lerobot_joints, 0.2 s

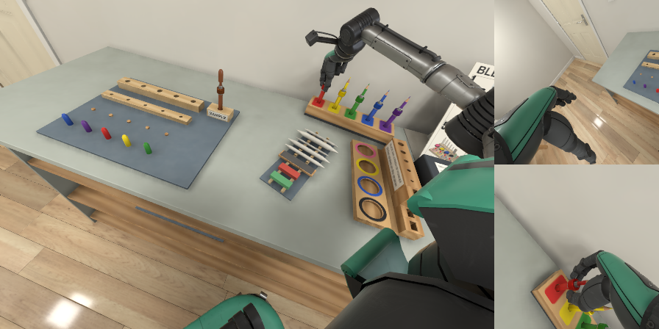R joints 95 80 -77 75 58 -68 36, 547 -645 916, -9 -14 -99, 77 -63 2, 23, tips 16 29 124, 23 65 126, 7 67 126, -10 40 57, -22 40 52. L joints 147 49 -79 82 84 -114 45, 485 287 1289, 0 0 -100, -95 -30 0, 96, tips 15 12 123, 21 -106 124, 4 -106 125, -13 -107 122, -28 -104 102. Torso joints 174. Base. Head -32 39. Camera 163 -46 1213, 50 -42 -76, -52 -84 11
{"right_j1.pos": 94.9, "right_j2.pos": 79.9, "right_j3.pos": -77.1, "right_j4.pos": 75.1, "right_j5.pos": 57.7, "right_j6.pos": -68.5, "right_j7.pos": 35.6, "right_grip.pos": 24, "right_thumb_x.pos": 15.7, "right_thumb_y.pos": 28.6, "right_thumb_z.pos": 124.4, "right_index_x.pos": 23.4, "right_index_y.pos": 65.2, "right_index_z.pos": 125.7, "right_middle_x.pos": 7.2, "right_middle_y.pos": 67.2, "right_middle_z.pos": 125.6, "right_ring_x.pos": -9.9, "right_ring_y.pos": 40.5, "right_ring_z.pos": 57.2, "right_little_x.pos": -21.9, "right_little_y.pos": 40.2, "right_little_z.pos": 52.4, "left_j1.pos": 147.1, "left_j2.pos": 48.7, "left_j3.pos": -78.9, "left_j4.pos": 81.9, "left_j5.pos": 84.2, "left_j6.pos": -114.0, "left_j7.pos": 45.0, "left_grip.pos": 100, "left_thumb_x.pos": 15.1, "left_thumb_y.pos": 12.0, "left_thumb_z.pos": 123.1, "left_index_x.pos": 21.1, "left_index_y.pos": -105.7, "left_index_z.pos": 124.2, "left_middle_x.pos": 4.0, "left_middle_y.pos": -106.2, "left_middle_z.pos": 125.3, "left_ring_x.pos": -12.5, "left_ring_y.pos": -106.9, "left_ring_z.pos": 121.5, "left_little_x.pos": -28.1, "left_little_y.pos": -104.4, "left_little_z.pos": 102.2, "t1.pos": 174.1, "forward.pos": 0.0, "left.pos": 0.0, "turn_left.pos": 0.0, "pan.pos": -32.4, "tilt.pos": 39.1}

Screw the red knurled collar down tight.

{"right_j1.pos": 92.3, "right_j2.pos": 84.2, "right_j3.pos": -74.8, "right_j4.pos": 72.7, "right_j5.pos": 77.4, "right_j6.pos": -56.6, "right_j7.pos": 0.6, "right_grip.pos": 24, "right_thumb_x.pos": 14.7, "right_thumb_y.pos": 27.6, "right_thumb_z.pos": 124.4, "right_index_x.pos": 23.3, "right_index_y.pos": 66.4, "right_index_z.pos": 125.6, "right_middle_x.pos": 6.2, "right_middle_y.pos": 66.2, "right_middle_z.pos": 125.6, "right_ring_x.pos": -9.9, "right_ring_y.pos": 41.5, "right_ring_z.pos": 62.2, "right_little_x.pos": -21.9, "right_little_y.pos": 40.2, "right_little_z.pos": 55.4, "left_j1.pos": 147.0, "left_j2.pos": 48.7, "left_j3.pos": -79.0, "left_j4.pos": 81.8, "left_j5.pos": 84.1, "left_j6.pos": -113.9, "left_j7.pos": 44.9, "left_grip.pos": 100, "left_thumb_x.pos": 15.0, "left_thumb_y.pos": 12.0, "left_thumb_z.pos": 123.1, "left_index_x.pos": 21.1, "left_index_y.pos": -105.7, "left_index_z.pos": 124.2, "left_middle_x.pos": 4.0, "left_middle_y.pos": -106.2, "left_middle_z.pos": 125.3, "left_ring_x.pos": -12.5, "left_ring_y.pos": -106.9, "left_ring_z.pos": 121.5, "left_little_x.pos": -28.1, "left_little_y.pos": -104.4, "left_little_z.pos": 102.2, "t1.pos": 174.1, "forward.pos": 0.0, "left.pos": 0.0, "turn_left.pos": 0.0, "pan.pos": -32.4, "tilt.pos": 39.0}
